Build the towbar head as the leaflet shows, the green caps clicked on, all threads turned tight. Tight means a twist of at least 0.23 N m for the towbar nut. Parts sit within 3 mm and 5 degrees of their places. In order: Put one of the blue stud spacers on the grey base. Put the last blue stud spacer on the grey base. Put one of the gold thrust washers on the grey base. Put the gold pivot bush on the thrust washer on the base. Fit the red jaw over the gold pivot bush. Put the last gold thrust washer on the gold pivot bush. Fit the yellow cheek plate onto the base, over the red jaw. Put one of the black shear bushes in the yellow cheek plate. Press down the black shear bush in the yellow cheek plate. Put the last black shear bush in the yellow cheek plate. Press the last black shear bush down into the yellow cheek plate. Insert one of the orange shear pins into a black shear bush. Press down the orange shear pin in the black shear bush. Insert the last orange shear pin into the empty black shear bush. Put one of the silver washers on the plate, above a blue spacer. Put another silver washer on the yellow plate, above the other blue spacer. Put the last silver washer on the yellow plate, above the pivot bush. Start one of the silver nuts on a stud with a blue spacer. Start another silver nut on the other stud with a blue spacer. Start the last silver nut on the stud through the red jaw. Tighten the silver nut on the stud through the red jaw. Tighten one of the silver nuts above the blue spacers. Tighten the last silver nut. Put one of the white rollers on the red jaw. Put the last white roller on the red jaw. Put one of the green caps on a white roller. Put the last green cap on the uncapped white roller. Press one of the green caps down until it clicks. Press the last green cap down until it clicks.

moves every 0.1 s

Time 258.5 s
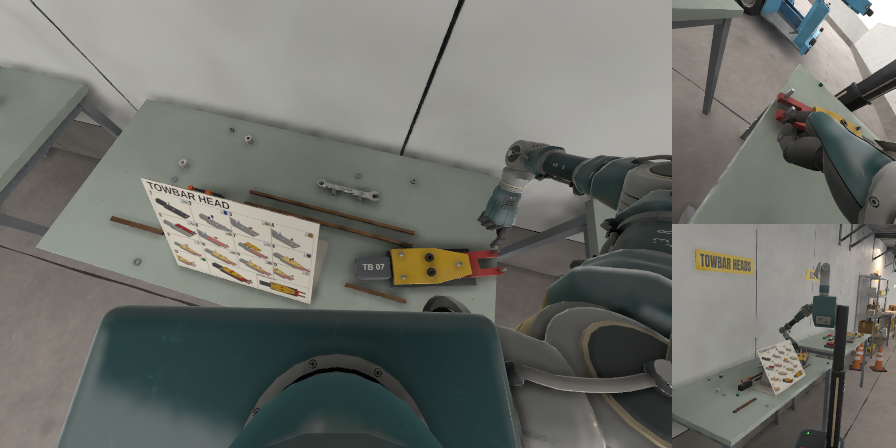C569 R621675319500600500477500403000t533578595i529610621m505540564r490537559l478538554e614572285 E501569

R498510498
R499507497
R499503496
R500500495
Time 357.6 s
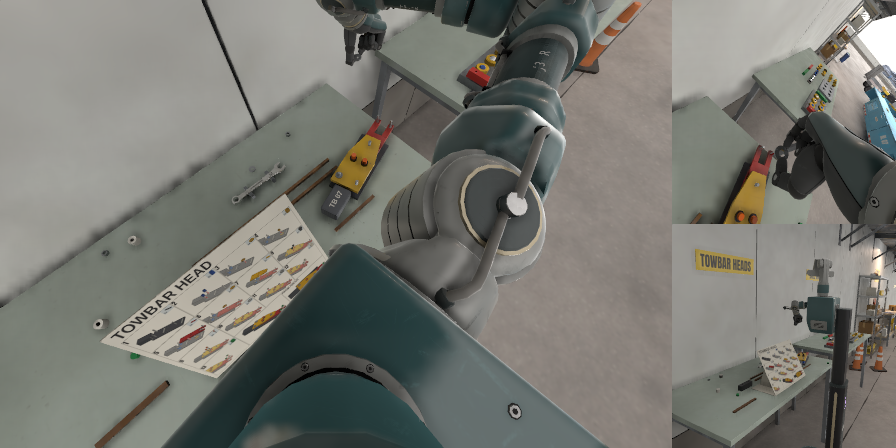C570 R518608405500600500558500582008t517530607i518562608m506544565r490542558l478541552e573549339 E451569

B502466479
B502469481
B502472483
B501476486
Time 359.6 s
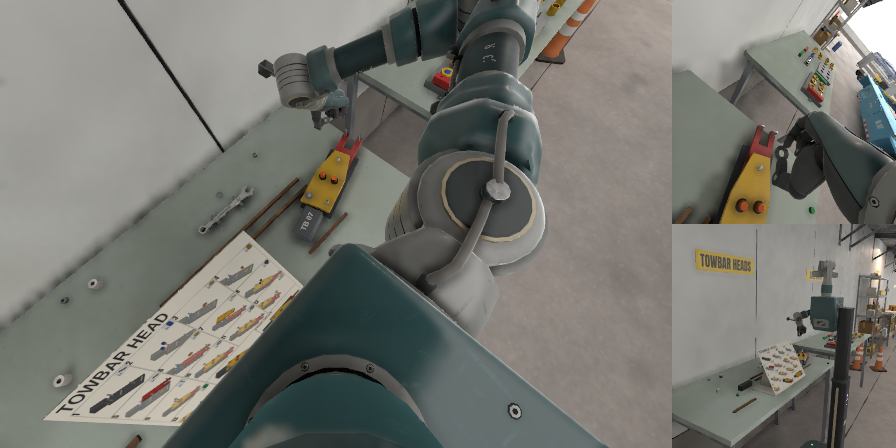C570 R497633375500600500558500582008t517530607i518562608m506544565r490542558l478541552e560552349 E451569

R486532455e475508508
R491532454
R497532452
R502532452
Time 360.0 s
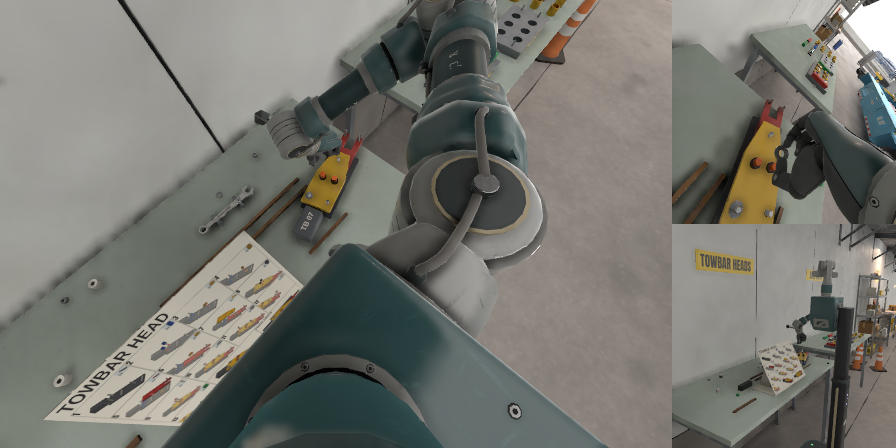C570 R494647356500600500558500582008t517530607i518562608m506544565r490542558l478541552e550557352 E451569

R506531452
R507531453
R506532456
R504531468
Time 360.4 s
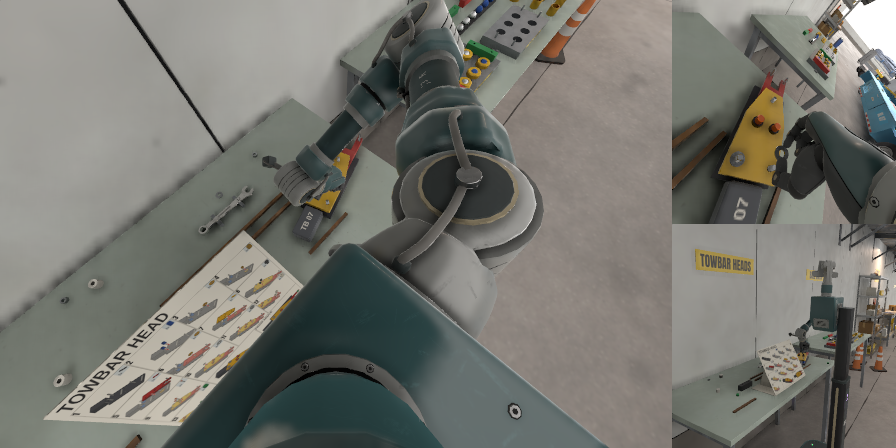C570 R497661338500600500558500582008t517530607i518562608m506544565r490542558l478541552e541567352 E451569

R502527482
R502516492
hold
R500500499
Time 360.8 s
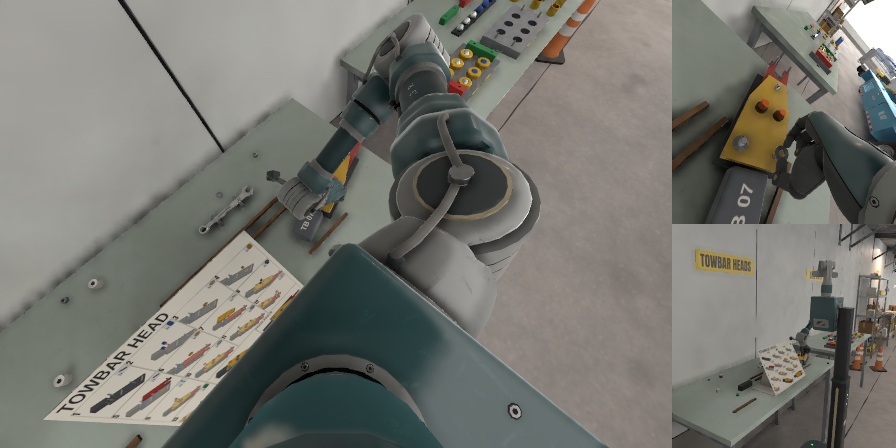C570 R497667335500600500558500582008t517530607i518562608m506544565r490542558l478541552e537572351 E451569

hold
hold
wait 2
R502500498502500503500
R504501498503500506500
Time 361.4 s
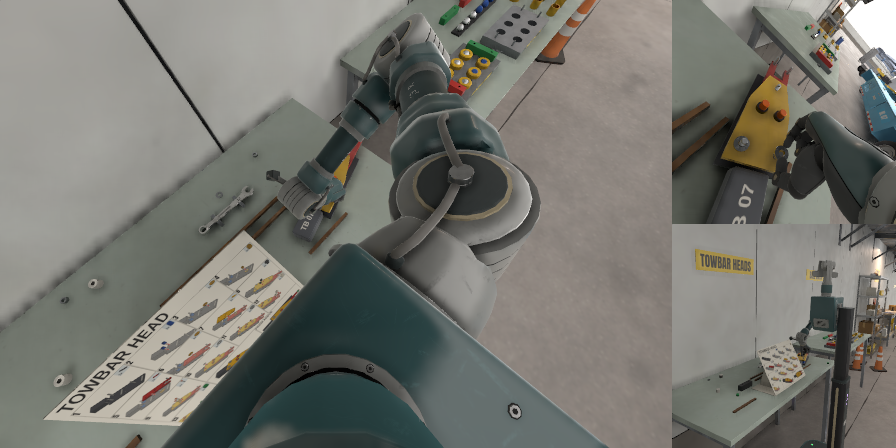C570 R497667335499600500558501581008t517530607i518562608m506544565r490542558l478541552e538572351 E451569

R505502499502500507500
R504502499502500507500
R502501499502500505500
hold
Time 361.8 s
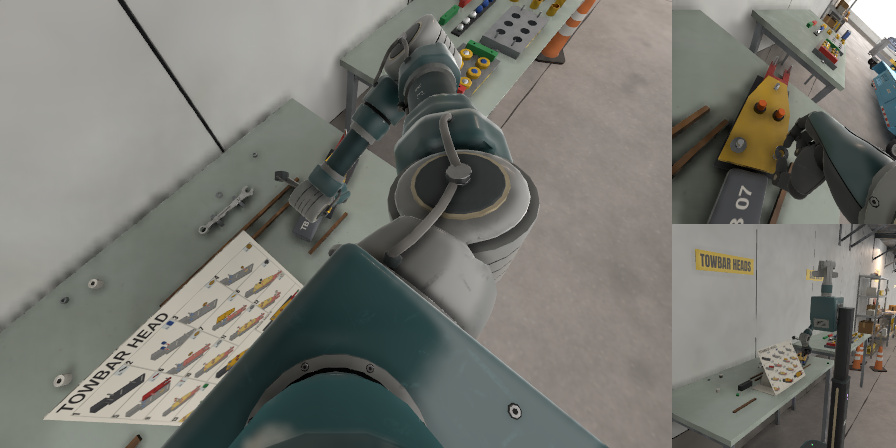C570 R498668335490599503558503582008t517530607i518562608m506544565r490542558l478541552e542573351 E451569

R500500498
hold
R500500499
R500500499
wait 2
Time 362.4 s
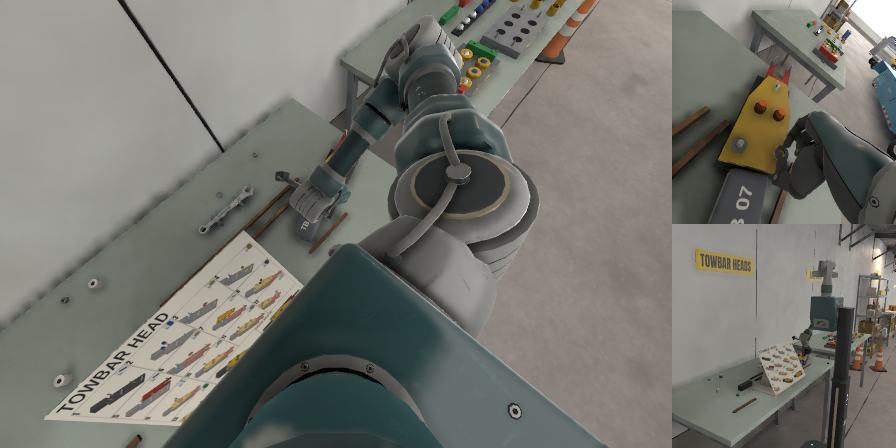C570 R498668335489599503558503582008t517530607i518562608m506544565r490542558l478541552e542573351 E451569

R500500499499500500500
hold
R500502499
R500503498
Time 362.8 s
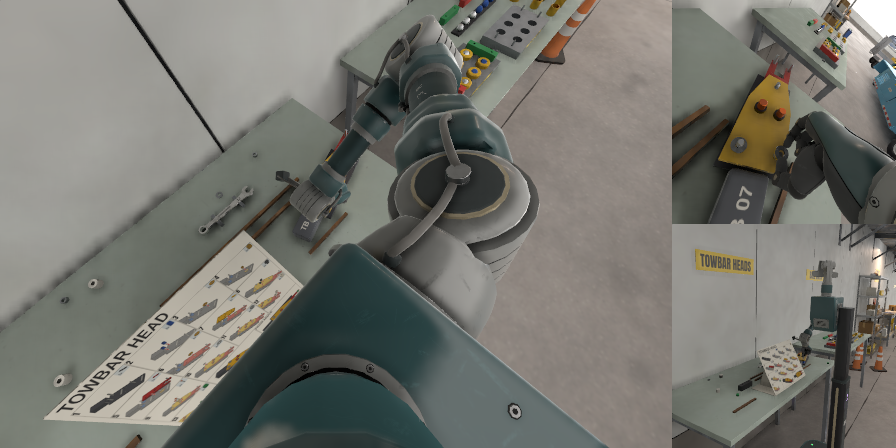C570 R498669335489599502558504581008t517530607i518562608m506544565r490542558l478541552e542573351 E451569

R500504498
R500504499
R501507499e496501500
R501509499
